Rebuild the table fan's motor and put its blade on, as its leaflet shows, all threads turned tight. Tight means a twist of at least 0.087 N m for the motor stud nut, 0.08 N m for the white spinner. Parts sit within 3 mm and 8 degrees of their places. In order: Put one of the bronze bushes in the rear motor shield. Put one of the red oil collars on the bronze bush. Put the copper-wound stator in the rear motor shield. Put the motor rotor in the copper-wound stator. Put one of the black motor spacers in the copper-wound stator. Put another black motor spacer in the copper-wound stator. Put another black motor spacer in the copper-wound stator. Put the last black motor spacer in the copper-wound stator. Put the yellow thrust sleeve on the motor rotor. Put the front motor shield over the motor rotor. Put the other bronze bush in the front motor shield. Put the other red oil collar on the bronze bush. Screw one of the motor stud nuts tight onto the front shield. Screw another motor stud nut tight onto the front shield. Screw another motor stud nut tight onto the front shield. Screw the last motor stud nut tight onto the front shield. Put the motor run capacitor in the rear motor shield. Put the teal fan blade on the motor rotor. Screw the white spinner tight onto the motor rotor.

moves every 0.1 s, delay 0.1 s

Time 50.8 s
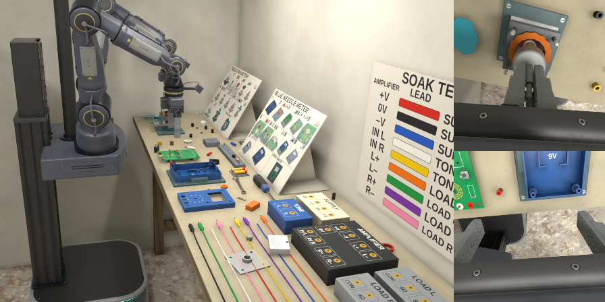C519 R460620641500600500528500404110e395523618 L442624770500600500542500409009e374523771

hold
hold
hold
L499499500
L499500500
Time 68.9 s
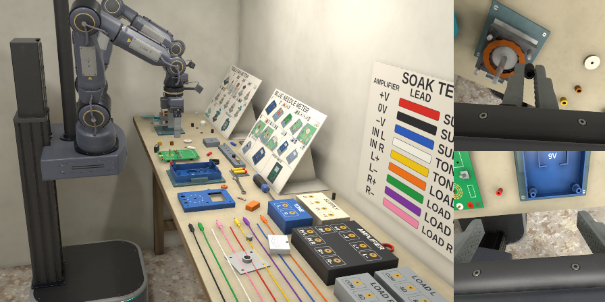C519 R460620641500600500528500404110e395523618 L451623765499600500563501423011e384524766

hold
L499500500
hold
hold
L499508500
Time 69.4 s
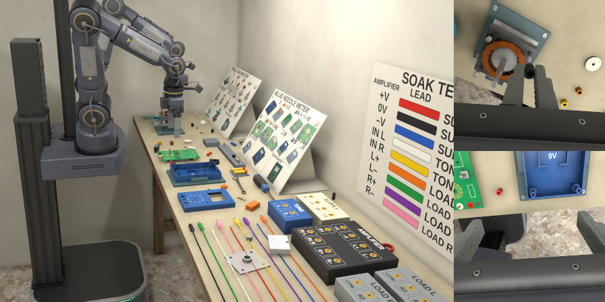C519 R459620641500600500528500404110e395523618 L451624765499600500563501423011e384524766

L499516500
L499516501
L499512500500501499500
L499508500500508499500
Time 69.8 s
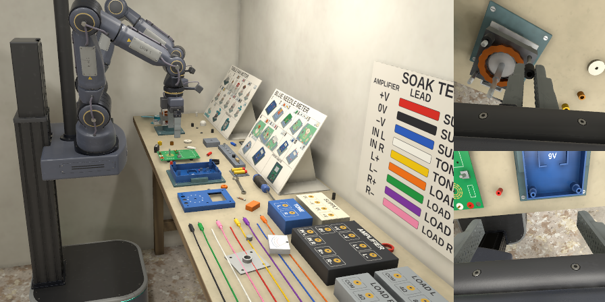C519 R460620641500600500528500404110e395523618 L451629765499600500563501423011e387525766

L499504500500515500500
L499502500500517500500
L500502500500517500500
L499501500500511500500
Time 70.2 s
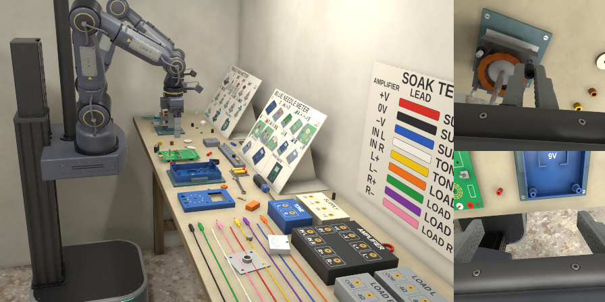C519 R459620641500600500528500404110e395523618 L451632765500600501548501413011e389526767

hold
hold
hold
L499506500
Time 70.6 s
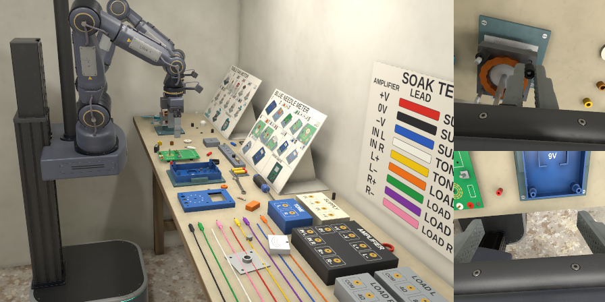C519 R459620641500600500528500404110e395523618 L451632765500600501540501408011e389526767

L499512500
L499511500
L499506500500500500510
L499501500500500500508
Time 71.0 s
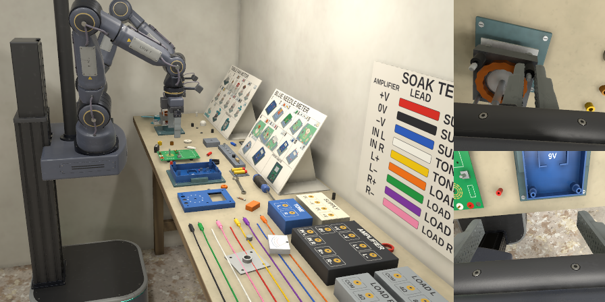C519 R460620641500600500528500404110e395523618 L451636765500600501540501408011e391527767

hold
hold
hold
hold
